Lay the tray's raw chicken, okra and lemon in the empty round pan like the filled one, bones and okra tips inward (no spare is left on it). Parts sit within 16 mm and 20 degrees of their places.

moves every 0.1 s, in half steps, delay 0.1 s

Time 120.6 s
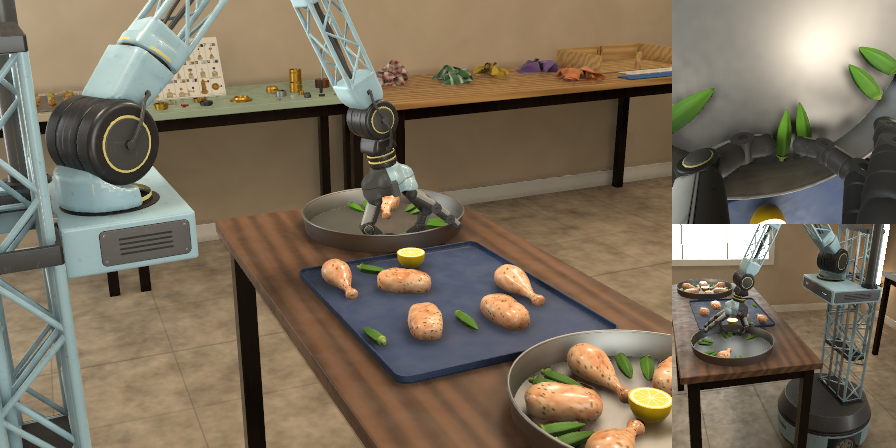C519 R530652666522597504595477520020t500477657i530618662m500521660r470619662e462485638

hold
Ri500501499
R500498500t500500501i500501499r500501499
R500488500
R498474500i500503497
R498448498r500502498
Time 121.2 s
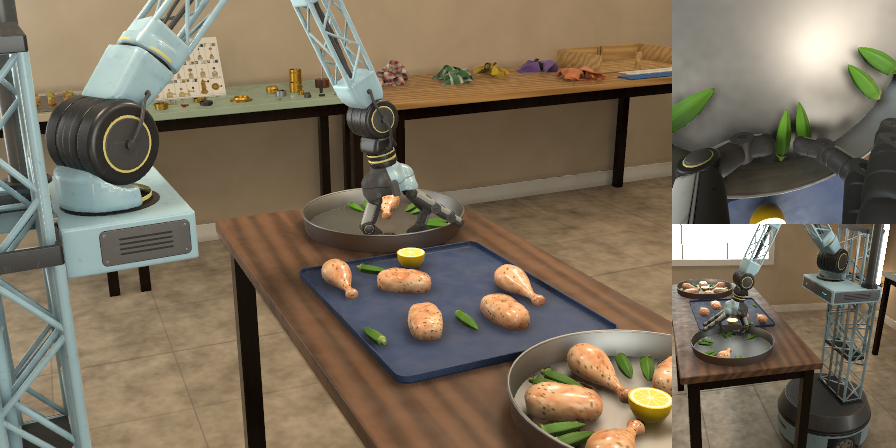C519 R530652666522597504595477520021t500477658i530622660m500521660r470623659e461484638

R500426500
R500416500i500504496r500503497
R500424500
R500456500
R502486500
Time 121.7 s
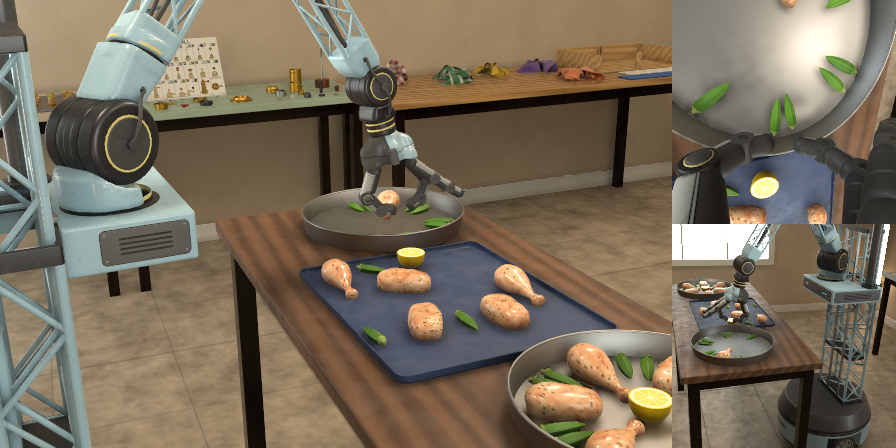C519 R529634666522597505595477520021t500477658i530622659m500521660r470622659e452474631

hold
R500500500
hold
hold
Rt500497503i500502498m500503503r500502498
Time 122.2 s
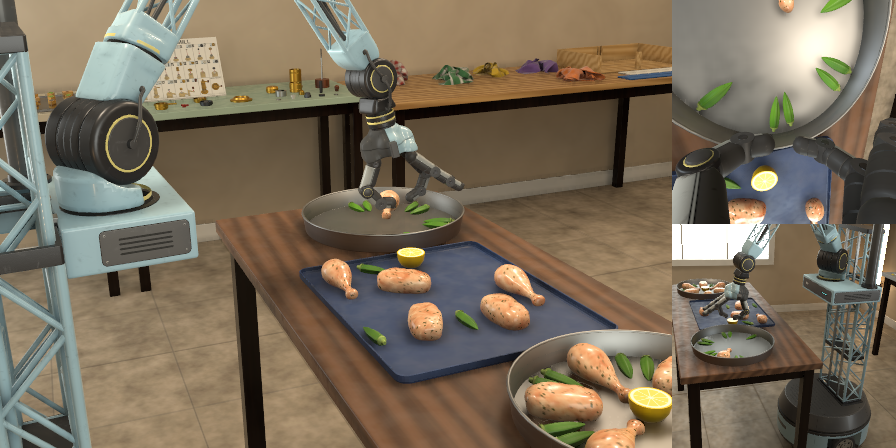C519 R530632666522597504595477520021t500477658i530622659m500521660r470622659e451473631

Rt500483514i500496503m500517513r500495504
Rt500461521i500483512m500542521r500483512
Rt500443517i500474516m500557516r500474516
Rt500445506i500480511m500552505r500478512
Ri500491504m500531498r500488505
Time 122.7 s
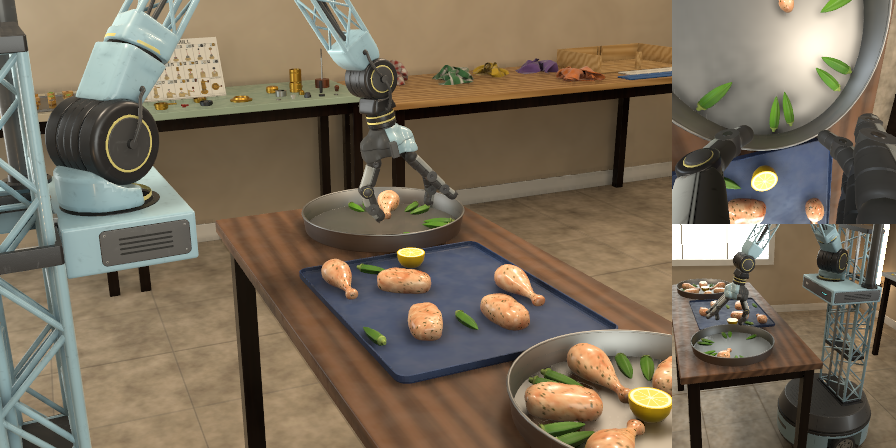C519 R530632666522597504595477520109t500436680i530598676m500568681r470599676e451473631

Rt500481495m500515497r500498499
Ri500502498r500500499
Rt500497499r500502498
R500500490t500501500i500499497m500496500r500498498
R501500470500504502500t500505500i500497496m500492500r500495498
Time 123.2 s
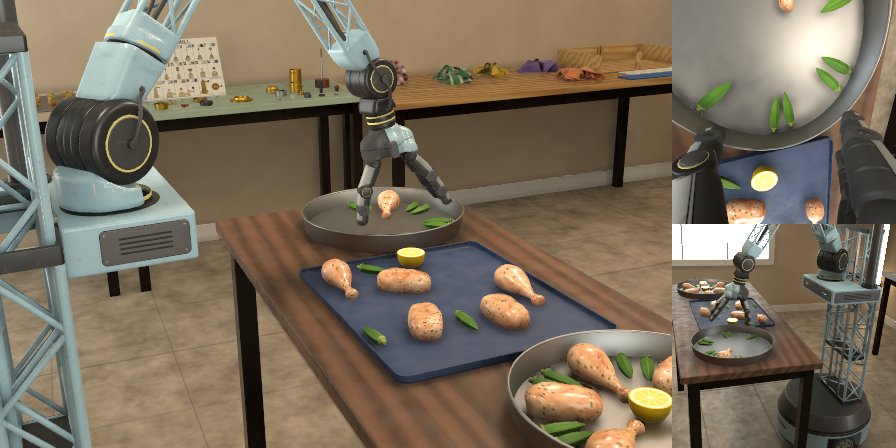C519 R530632666522597504595477520152t500408676i530587682m500591678r470589680e451473631

R501500444500506506500t500510500i500493497m500490500r500491499
R500500420500506506500t500511499i500494497m500490499r500491499
R502500404500506506500t500510500i500493499m500490500r500490500
R499500394498508506500t500508499i500492499m500489499r500490499
R501500388498508506500t500507500i500490500m500489500r500489500
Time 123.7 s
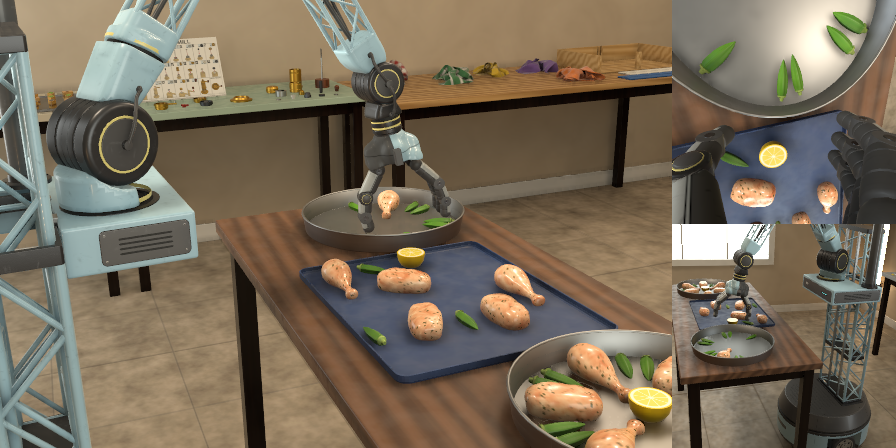C519 R530632650519598503597481516133t500420676i530578678m500576678r470577678e454470622

R499502386498506506500t500506500i500490500m500488500r500489500
R499502384498506506500t500507500i500489500m500489500r500489500
R501502386500506506500t500507500i500489500m500488500r500489500
R501502386500506506500t500508499i500489500m500488500r500489500
R501502386498508506500t500508499i500489500m500488500r500488500
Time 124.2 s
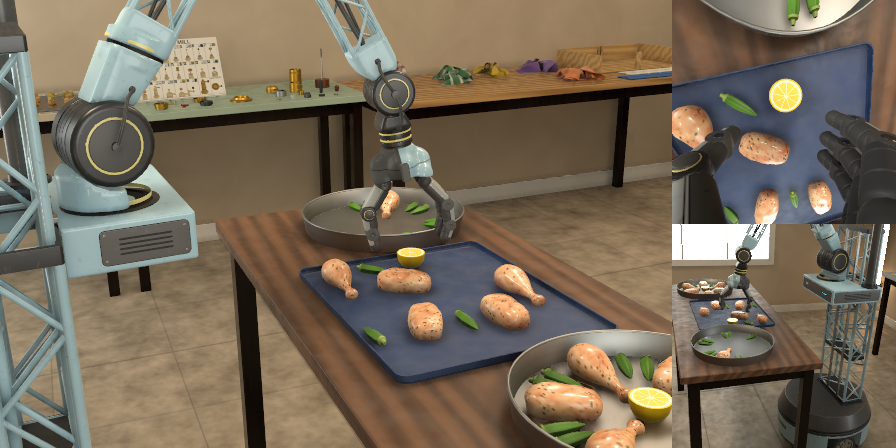C519 R530632617514599502599486509104t500431676i530561678m500558678r470559678e460466605

R501502388498508506500t500509499i500488500m500489500r500488500
R499504388498506506500t500510500i500488500m500495500r500495500
R499506384500506506500t500510500i500495500m500495500r500495500
R501506386500506506500t500511500i500495500r500496500
R501508388498506504500t500510500
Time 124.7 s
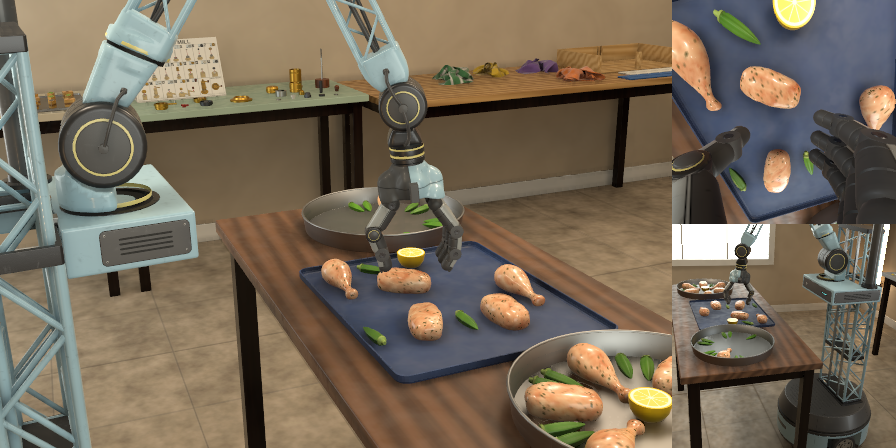C519 R530634586508600501600492503080t500443676i530547678m500546678r470547678e465465588

R501510392498506504500t500501500i500498500r500499500
R500510408498508506500t500503500i500496500m500497500r500497500
R500508430500508506500t500502500i500499500m500499500r500499500
R501506458t500501500
R500504480498502502500t500504500i500499500m500499500r500499500
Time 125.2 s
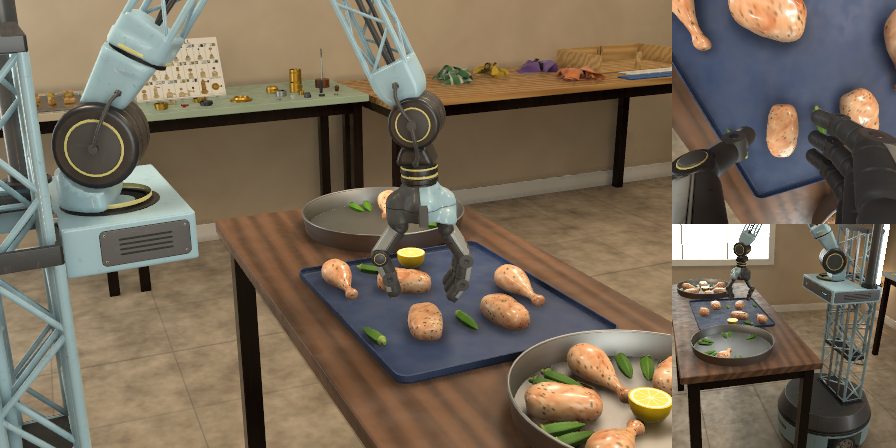C519 R531636562504600501600496497071t500450676i530544678m500543678r470544678e470467574

Rt500501500i500501500m500501500r500501500
Rr500500499
Rt500502500r500501500
R500508500
R500526502
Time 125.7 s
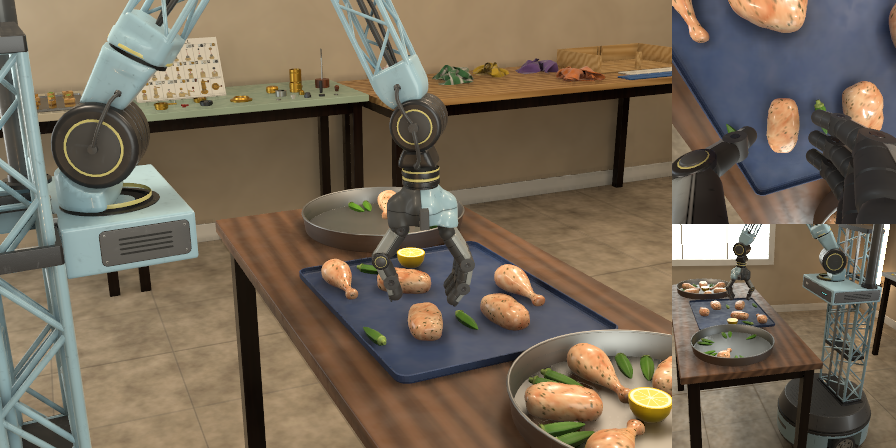C519 R531636561503600500600497497069t500451676i530544678m500544678r470544678e470468574

R500540502
R498542500t500501500
R498532500
R500522500
R500514500t500503500i500496500m500497500r500496500
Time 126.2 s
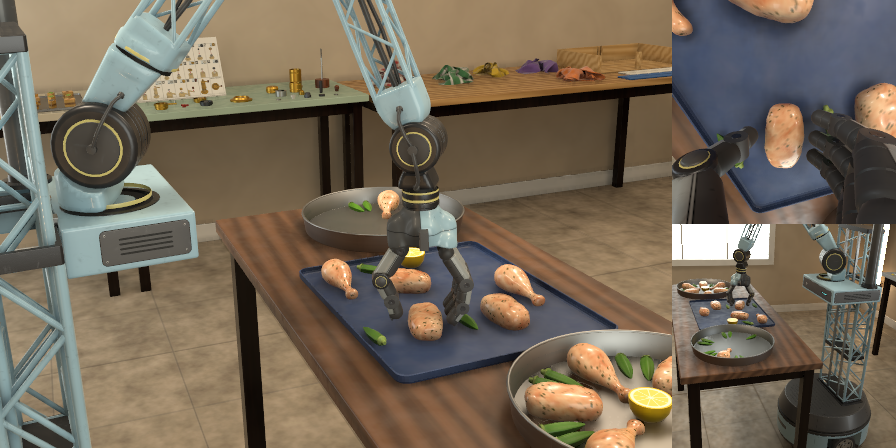C519 R530645561503600499600497497068t500453676i530544678m500544678r470545678e477472573

R500508500t500507500i500493500m500493500r500493500
Rt500510500i500490500m500490500r500490500
Rt500512500i500495500m500490500r500489500
R500500500t500503500m500499500r500498500
Rt500504498i500498499m500499499r500499499
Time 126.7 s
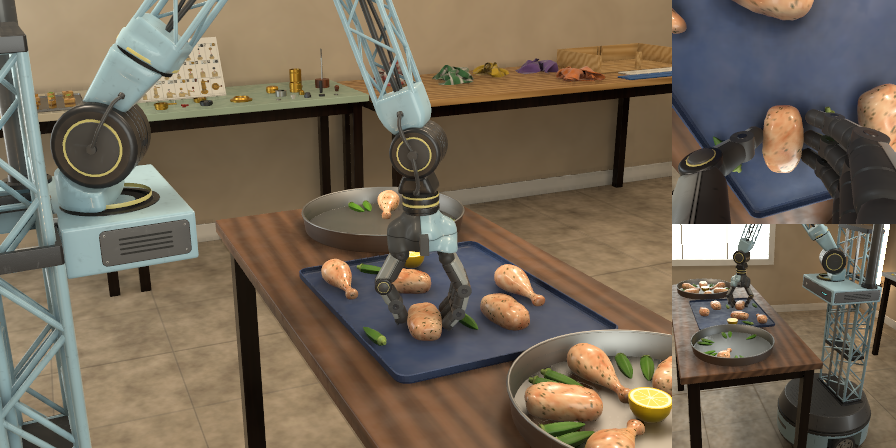C519 R531647561503600500600497497052t500461676i530536678m500536678r470536678e479474573

Rt500507498i500496499m500496499r500499499
Rt500508498r500497499
Rt500509498i500494499m500492499r500494499
hold
Rt500508499m500491499r500494499
Rt500509499i500497500r500494499
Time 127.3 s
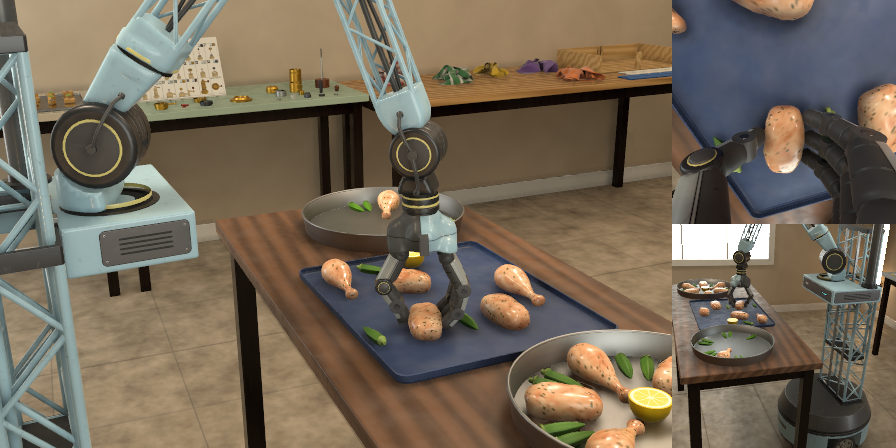C519 R531647561503600500600497497049t500464675i530531677m500536678r470534678e479474573

hold
Rt500510498m500491498
Rr500494499
R500492500
R500476500
R498452506
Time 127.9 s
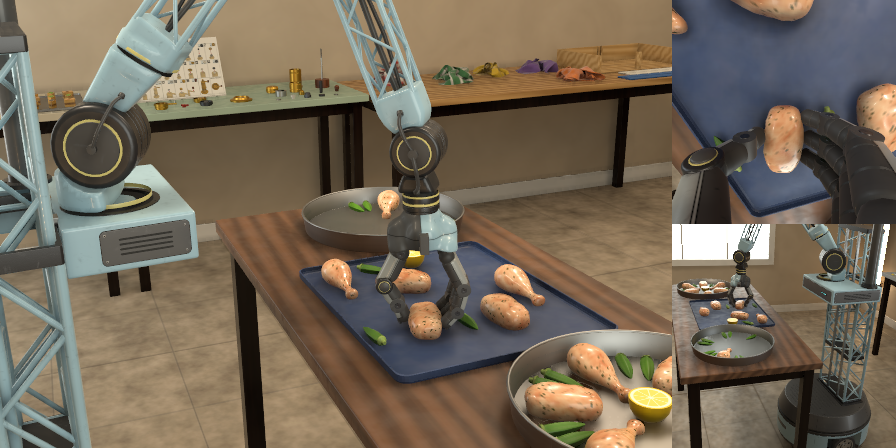C519 R531646561503600500600497497048t500464676i530529677m500535678r470533678e478473573

R496430516500502500500
R495426542500504500500
R492438572500504502500
R490460598500504502500
R489482608500506502500
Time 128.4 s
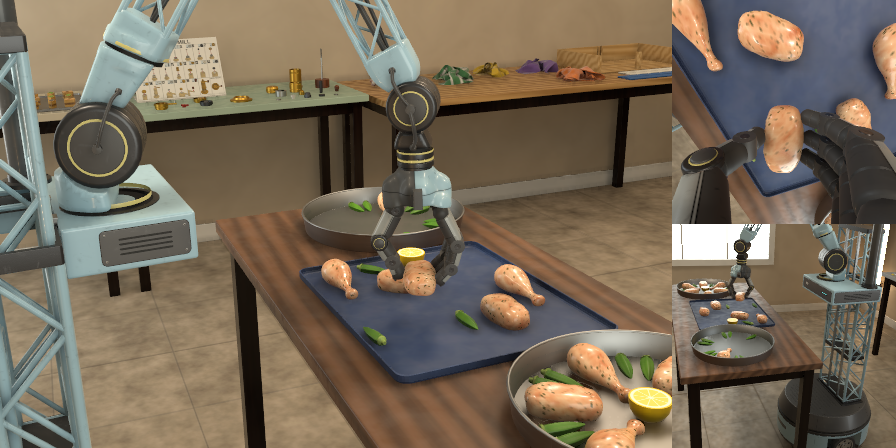C519 R529631570503600500600497495048t500464676i530529677m500535678r470533678e465464579

R487496612500506502500
R487500612500504502500
R487500612500504500500
R487500612502506500500
R487500612502506500500
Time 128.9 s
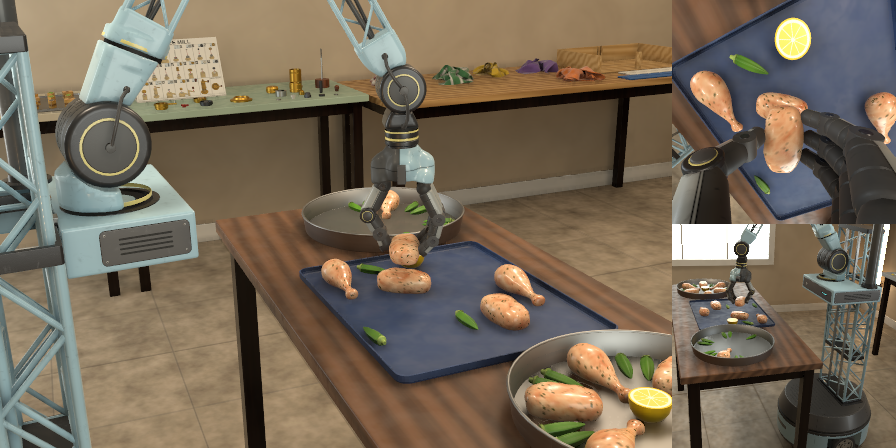C519 R525629602502600499599498489048t500464676i530529677m500535678r470533678e459463595

R487500612502504502500
R487498612500504502500
R487498612500506500500
R487500612502506500500
R487500612502504500500
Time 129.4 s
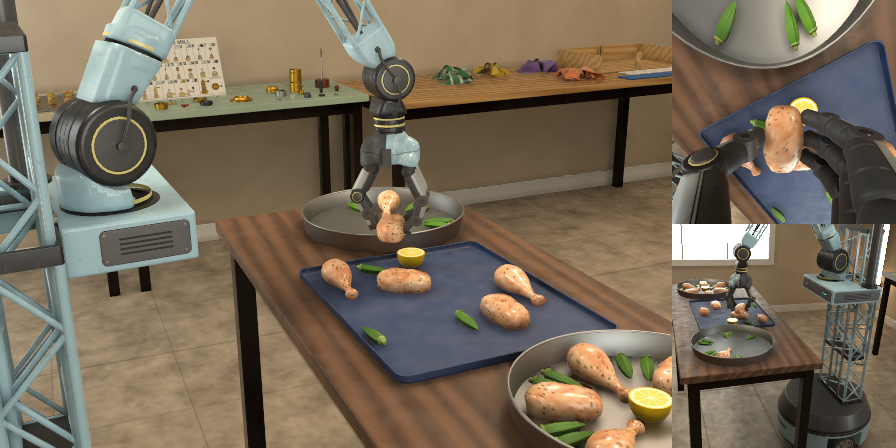C519 R521629633502600499599498484048t500464676i530529677m500535678r470533678e456466610

R487500610502504502500
R487502612502506502500
R489506610e488524562
R488514604500504500500e490528564
R488518590500506500500
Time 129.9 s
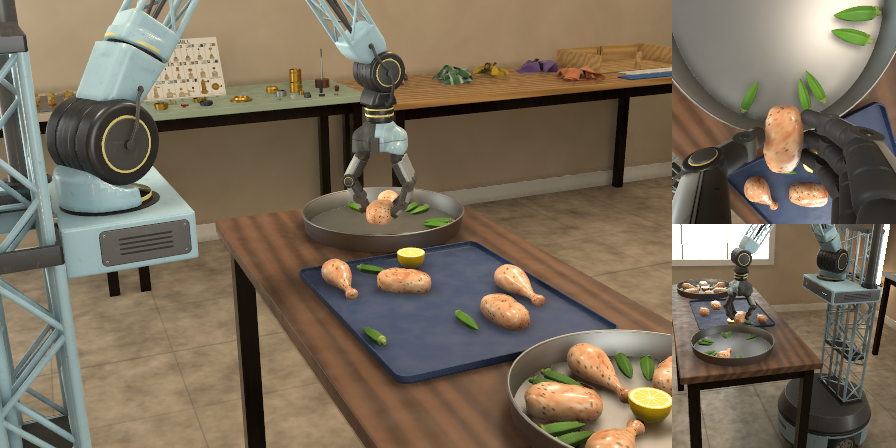C519 R518630662500600500598500480048t500464676i530529677m500535678r470533678e452471625

R494524562502506500500
R497520534502504500500
R498510514
hold
hold
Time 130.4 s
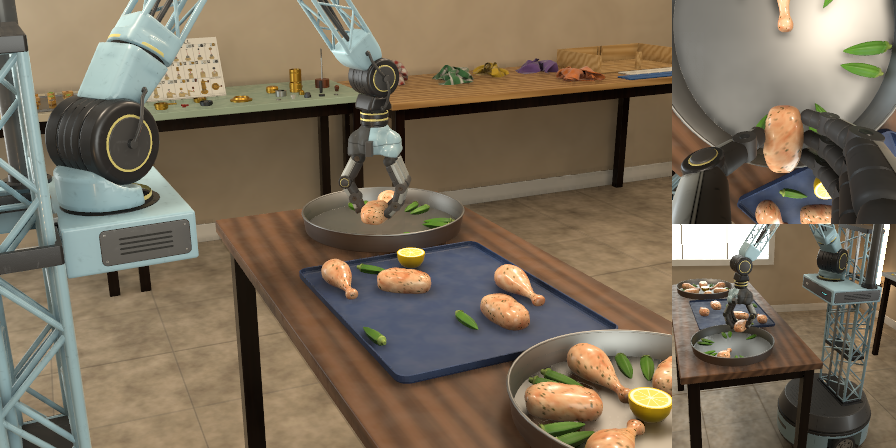C519 R516634675500600499597500476048t500464676i530529677m500535678r470533678e452477635

hold
hold
R500520500500502500500
R500540502500504500500
R500548502500504500500
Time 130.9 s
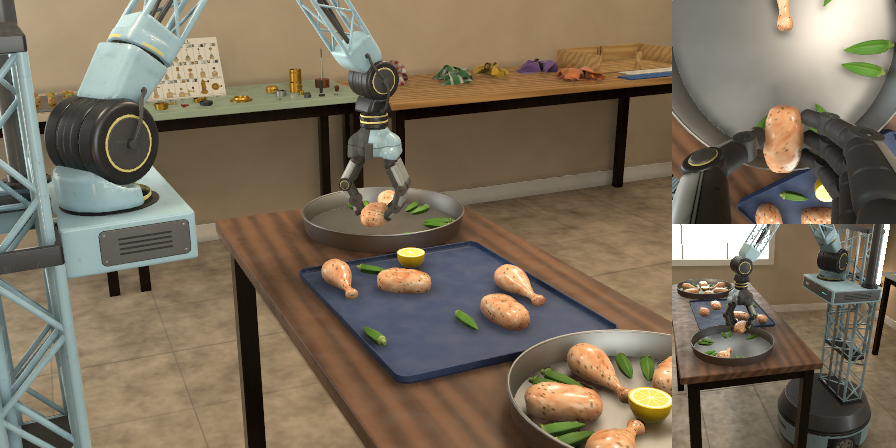C519 R516637674500600500597500475048t500464676i530529677m500535678r470533678e453477635

R500540500
R500528500
R500518500t500507499m500494499r500496500
R500508500t500502500i500499500m500498500r500499500
R500502498t500499500i500501500m500501500r500501500
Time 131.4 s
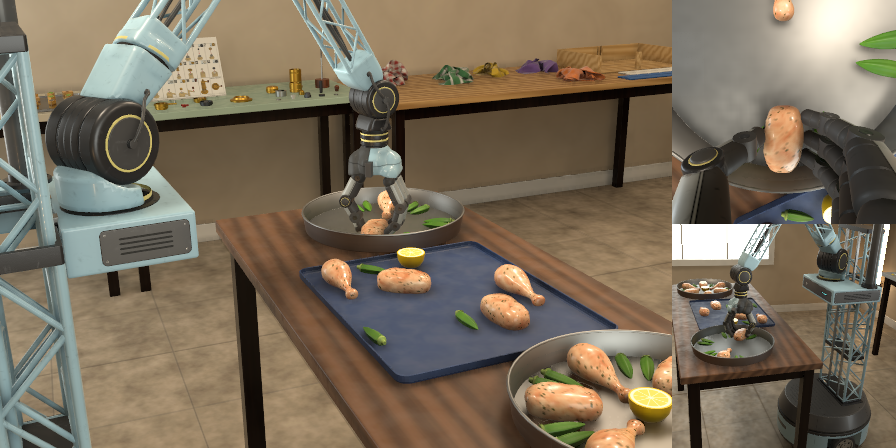C519 R516646675500600500597500474048t500464676i530529677m500535678r470533678e457483640

R500500498500502500500
R500500500t500499500i500502500m500501500r500501500
Ri500502500m500501500r500501500
Rt500497500i500503500m500503500r500503500
hold
Ri500503500m500502500
Ri500505500m500500499r500502500
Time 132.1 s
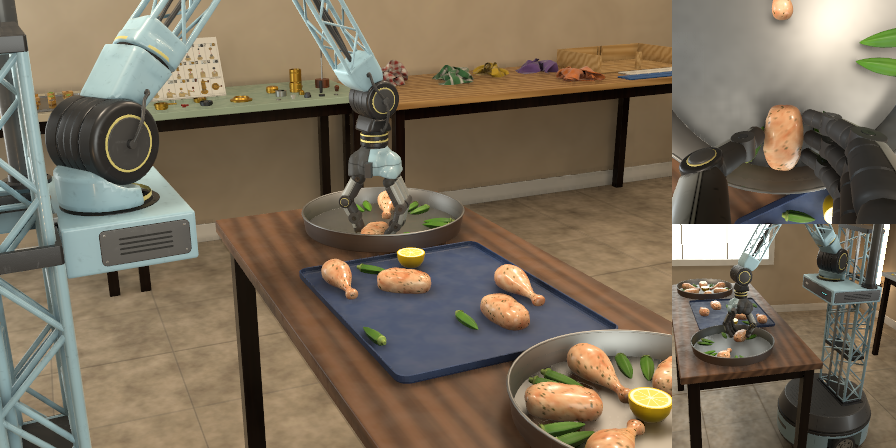C519 R516646675500600500596500473054t500461676i530533677m500538678r470536678e458483640

Rm500499500
R500498498t500499500i500504501m500501500r500502500
R500484498t500495500i500506500m500504500r500505500
R502466494t500493500i500508500m500506500r500507500
R507450476500496500500i500506500
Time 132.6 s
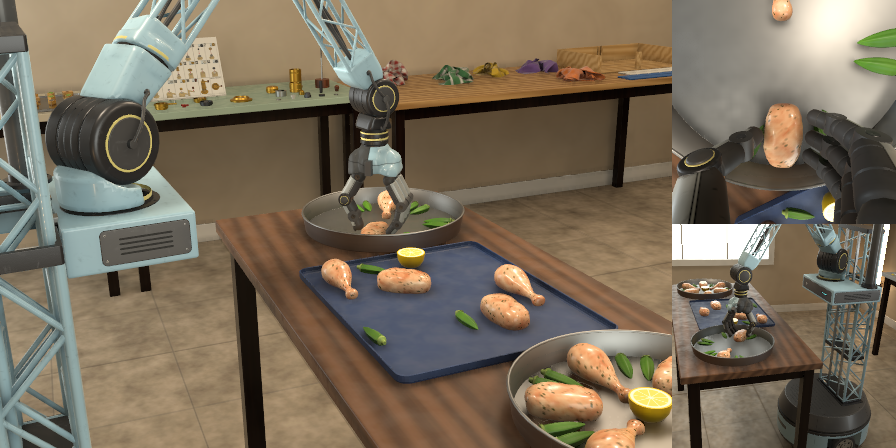C519 R516644675500600500596500473058t500458676i530539678m500540678r470540678e457482639

R515444454500494500500
R524454427500492498500
R530472407500492498500
R536490397500492500500
R537498395498492500500
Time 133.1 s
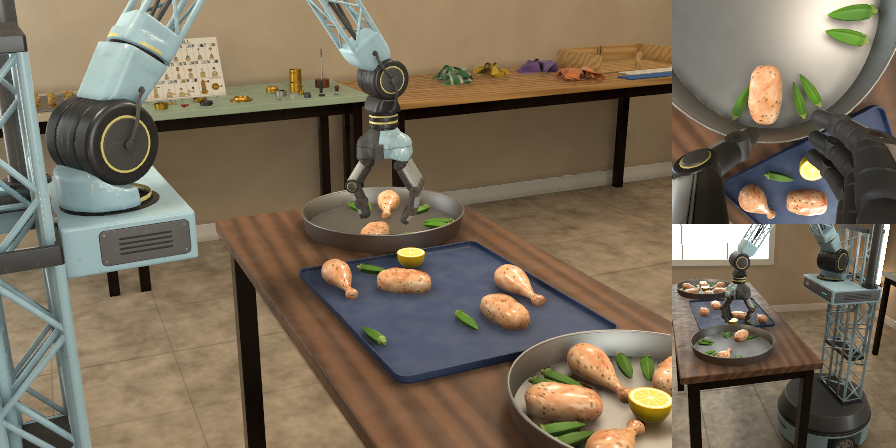C519 R522633658502600500598498479067t500454676i530544678m500544678r470544678e455473627

R534506399498492498500
R530508407500494498500
R524514425500494498500
R517518450498492498500
R507512478
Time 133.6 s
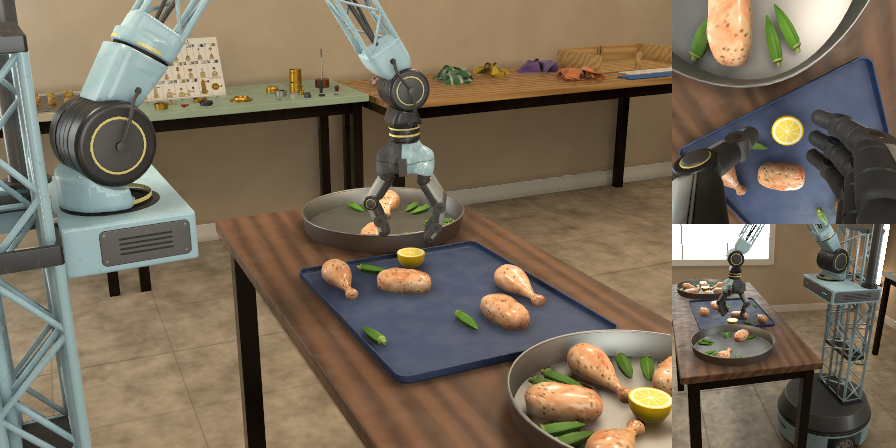C519 R530635634503600500599497486067t500454676i530544678m500544678r470544678e463472614

R502504492
hold
hold
R500518500
R500536498
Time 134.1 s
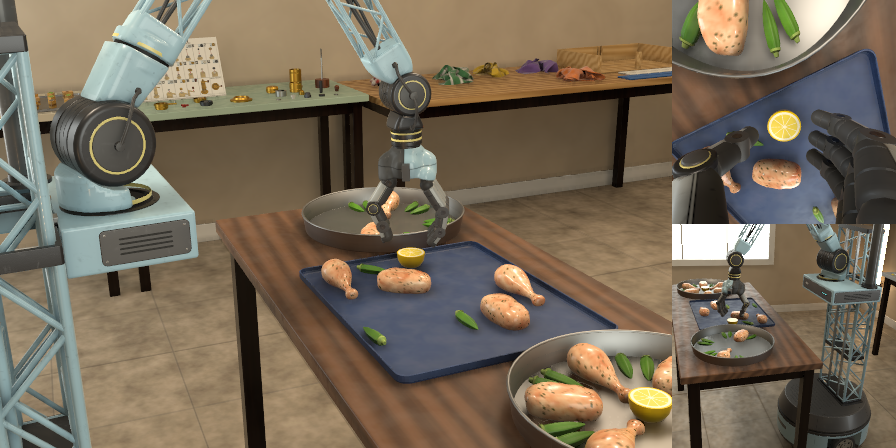C519 R531636632503600499599497487067t500454676i530544678m500544678r470544678e465472614

R502544498
R500540498
R500528498
R500518498t500502500i500498500m500498500r500498500
R500508498t500505500i500495500m500495500r500495500
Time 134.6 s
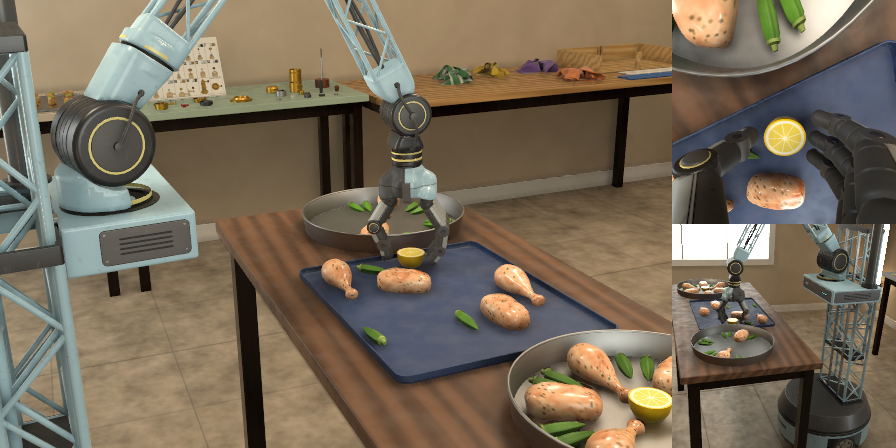C519 R531646632503600499599497487067t500454676i530544678m500544678r470544678e471478616

R500504500t500509500i500492500m500492500r500491500
R500502500t500511500i500489500m500489500r500489500
R500502500t500501500i500499500m500499500r500499500
Rt500504499i500498500m500498500r500498500
Rt500506499i500498500m500497500r500498500
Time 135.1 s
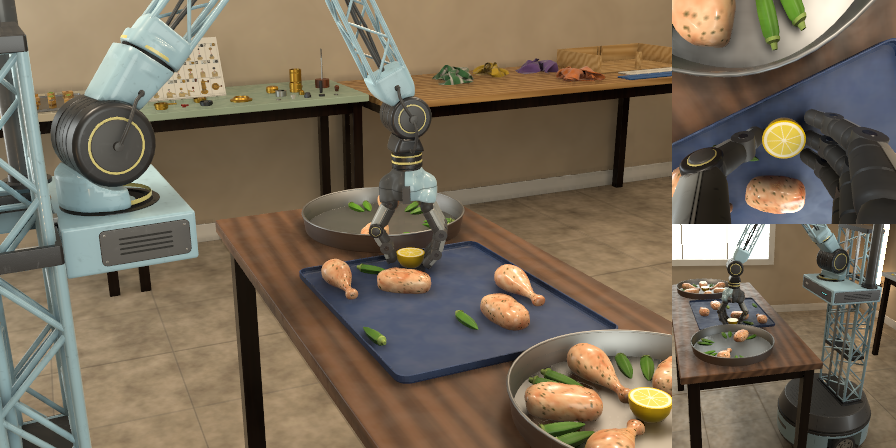C519 R531647632503600499599497487052t500461676i530536678m500536678r470536678e472478616

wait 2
Rt500505499i500497499m500494499r500497499
hold
Rm500493499
hold
Ri500499500
hold
R500498500
R500484500
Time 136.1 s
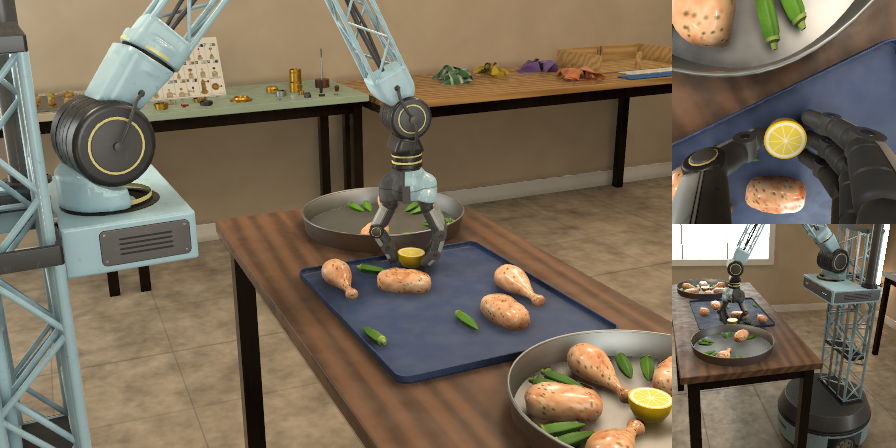C519 R531647632503600499599497487047t500465675i530531677m500536678r470532677e472478616

R500468502
R498448506500502500500
R496434516500506500500
R493432542500512500500
R490442570500516500500
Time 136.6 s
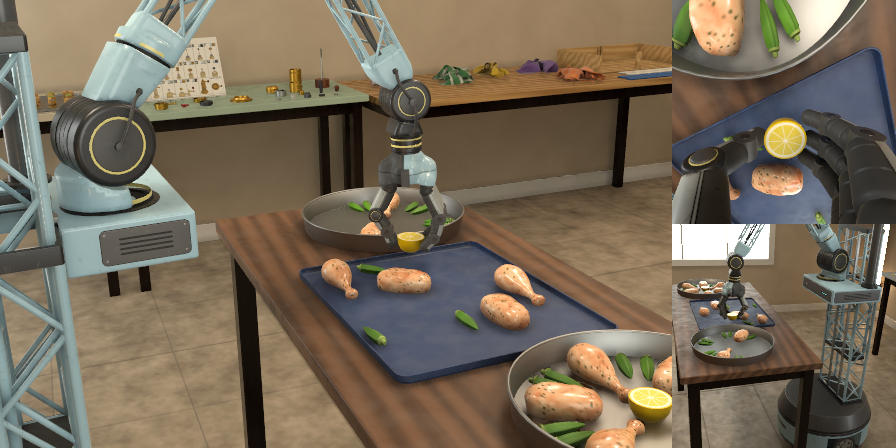C519 R531637633503600499599497485047t500465675i530531677m500535678r470532677e465473615

R488464590500518500500
R486486600500520502500
R486496602500520502500
R486500604500518500500
R486500602500518498500
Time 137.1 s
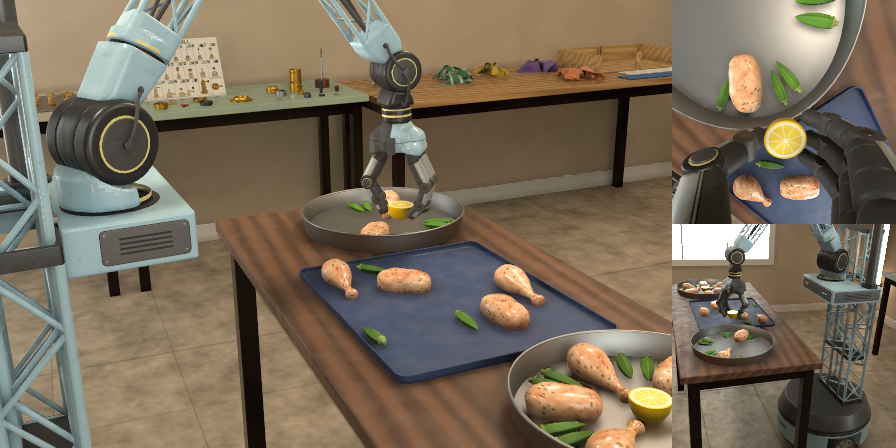C519 R527629656502600499595497469047t500465675i530531677m500535678r470532677e455473626

R484502602500518500500
R487502604500518500500
R486506602500518500500
R486510596502520500500
R488516586502520500500
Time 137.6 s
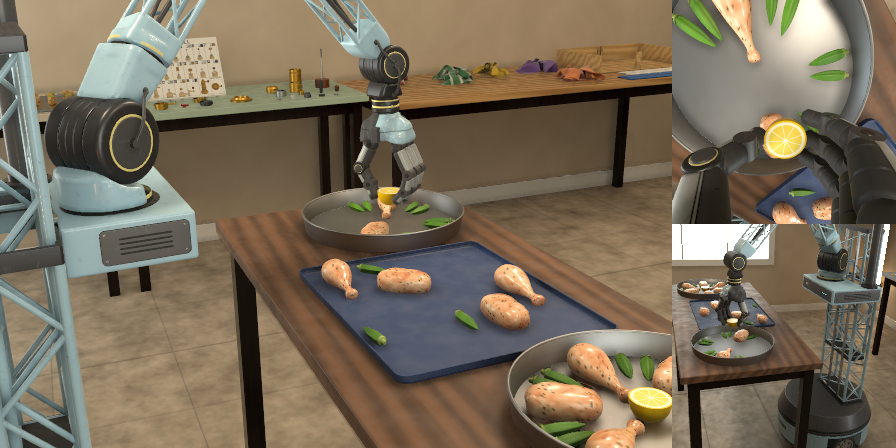C519 R523629684503600498588497453047t500465675i530531677m500535678r470532677e450480642

R492522564502518500500
R495524544502516500500
R498514520500510500500
R498504504500504498500
hold
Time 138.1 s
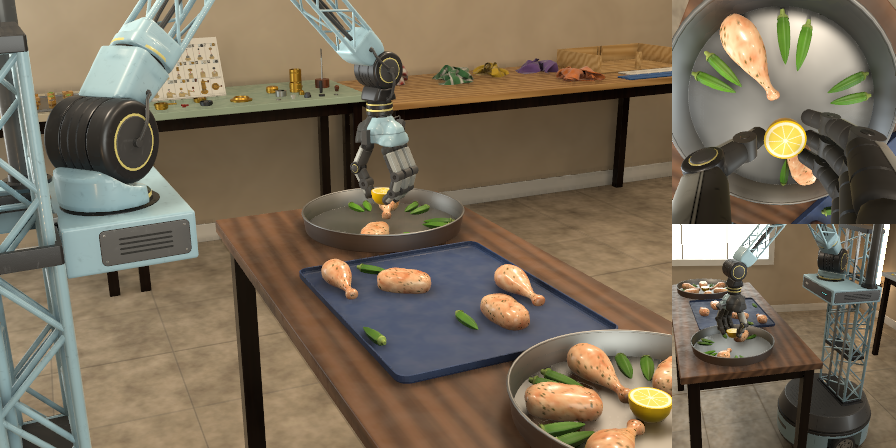C519 R521634699502600497580497440047t500465675i530531677m500535678r470532677e449488652

R500498500502500500500
hold
hold
R500520500
R500542502
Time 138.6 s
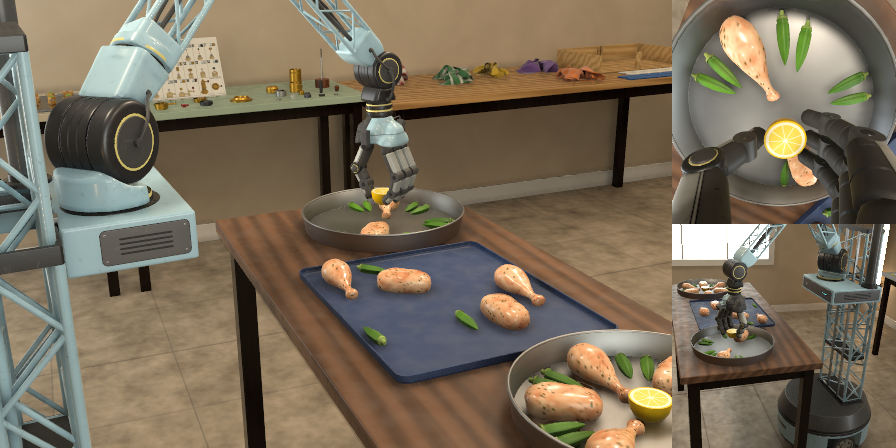C519 R521634700502600498580497440047t500465675i530531677m500535678r470532677e449488652

R502554502
R502548500
R502532500
R500520500t500503500m500495499r500499500
R500508500t500501500m500498500
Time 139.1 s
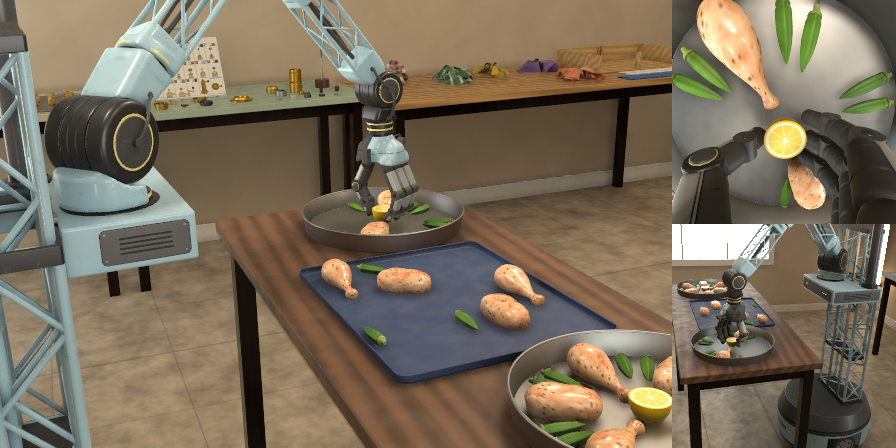C519 R521646700502600498580497440047t500465675i530531677m500535678r470532677e452494656

R500504498t500499500m500501500r500501500
Ri500501500
Rt500499500i500502500m500501500r500502500
Rt500499500m500501500r500502500
Rt500497500i500504500m500503500r500504500
Rt500492500i500508501m500506500r500507501
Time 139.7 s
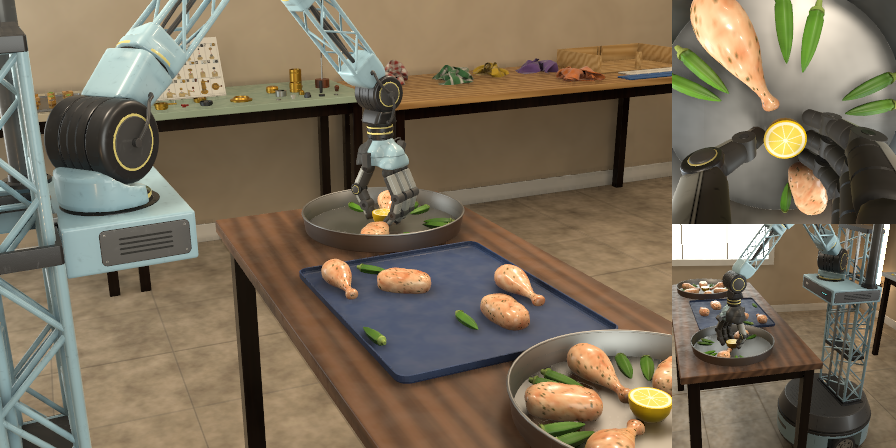C519 R521647700502600498580497440051t500463676i530532677m500537679r470533677e453495656

Rt500493500r500507501
Rt500495500i500506500m500502499
Ri500503500r500503500
R500496500i500502500
R500482500
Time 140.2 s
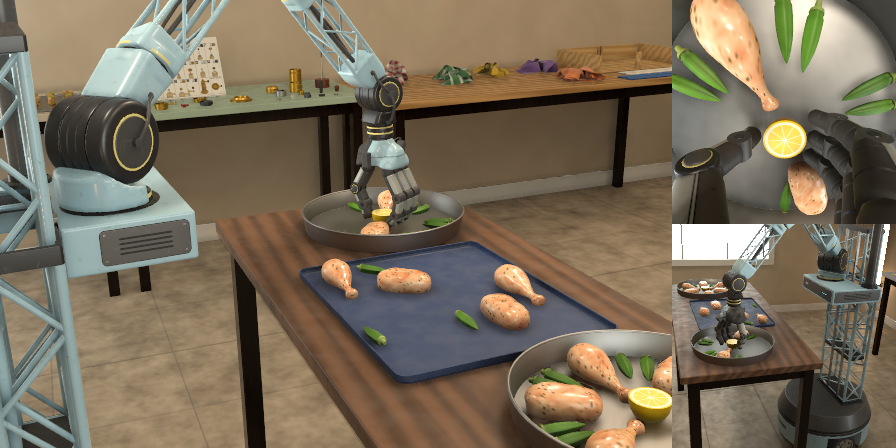C519 R521647700502600498580497440062t500457676i530540678m500542678r470540678e453495656

R500466496t500498500i500502500m500502500r500502500
R506448480500494500500t500496500i500504500m500503500r500504500
R513440458500486500500t500497500
R522450429500482500500
R528468407500480500500r500501500e513462446
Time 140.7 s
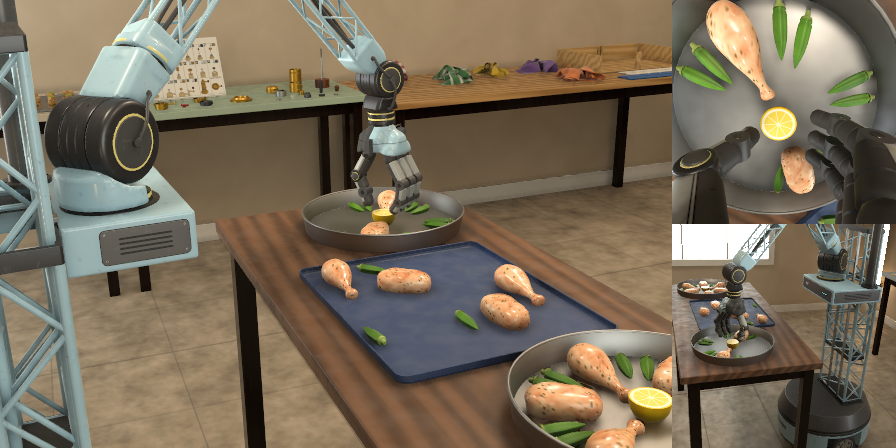C519 R522639697503600498582497442065t500455676i530543678m500543678r470543678e451488650

R533486395498478500500
R533494393498478500500
R533498393500478502500
R533500391500478502500
R535500393500478500500
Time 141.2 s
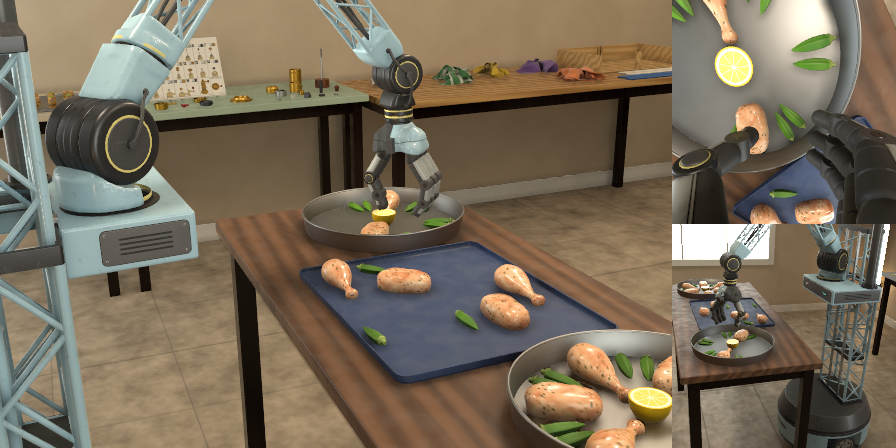C519 R530633672503600499591496459067t500454675i530544678m500544678r470544678e458479635

R535500393498480500500
R533500393498480500500
R533498393500478500500
R533500393500478500500
R533500393500480500500
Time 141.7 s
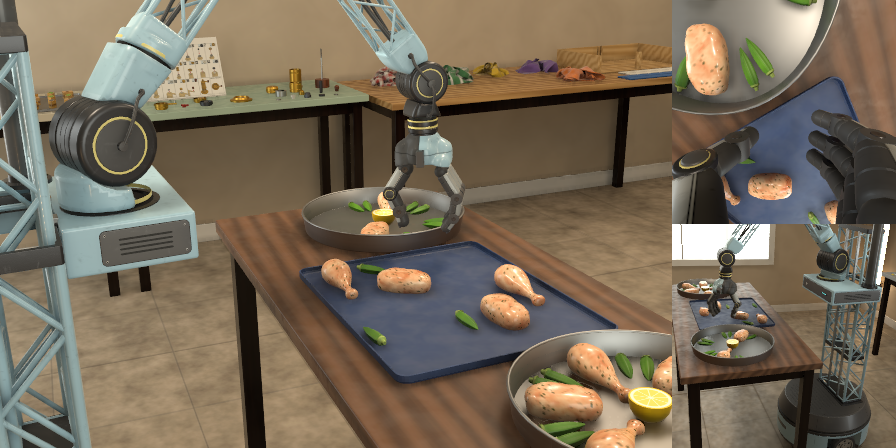C519 R541633641503600499598497481067t500454675i530544678m500544678r470544678e467476618

R533500393500480500500
R533498393500478500500
R533498393498478500500
R533500395498480500500
R533500395500480500500
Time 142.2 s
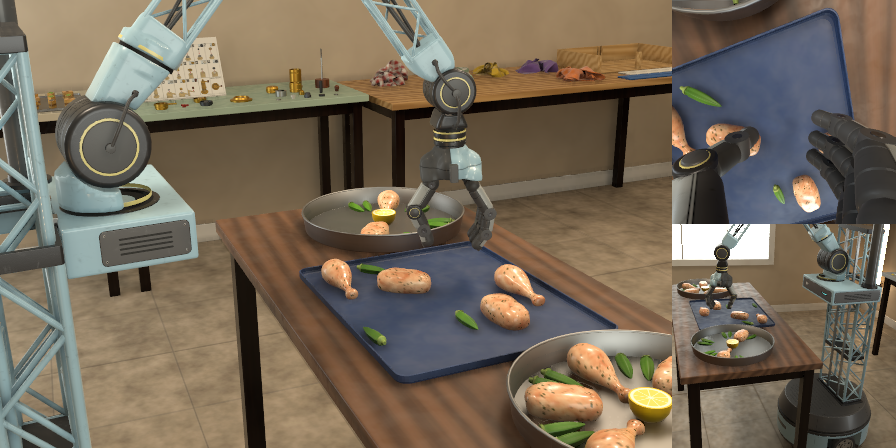C519 R550633612503600500600497501067t500454675i530544678m500544678r470544678e475474600

R535500393500478500500
R533500393500478498500
R533502395500478498500
R532506397500480500500
R530510403500480500500
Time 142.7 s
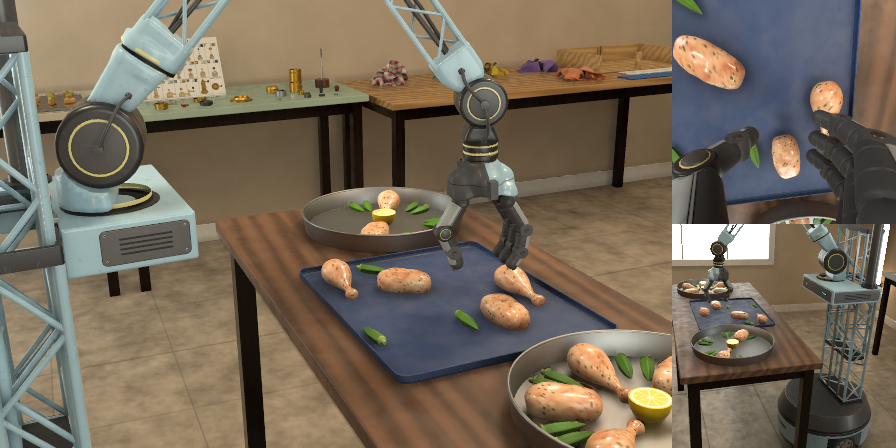C519 R559633584503600501598497521067t500454675i530544678m500544678r470544678e481476582

R524514425500478500500
R517514448498480500500
R509512474498488498500
hold
hold
